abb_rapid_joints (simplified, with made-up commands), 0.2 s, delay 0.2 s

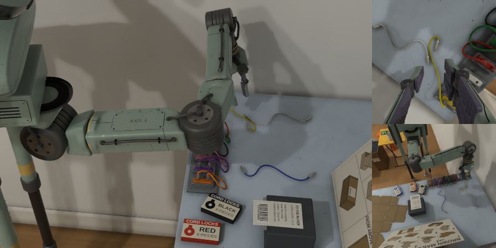R joints 19 96 -79 99 83 -99 -33, 727 255 101, 26 -3 -97, -90 -36 -23, 36. Torso joints 604. Base. Camera 449 -957 1015, 8 76 -64, 100 -10 0
MoveAbsJ [18.7,96.4,-78.5,98.5,82.9,-99.3,-32.5], v10, fine, tool0;
g_MoveTo 35.8;
Set_torso [603.5];
Set_base [0.0,0.0,0.0];

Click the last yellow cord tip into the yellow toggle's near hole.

MoveAbsJ [21.0,94.8,-80.7,85.3,93.7,-99.2,-23.9], v300, fine, tool0;
Set_base [0.0,0.1,0.0];
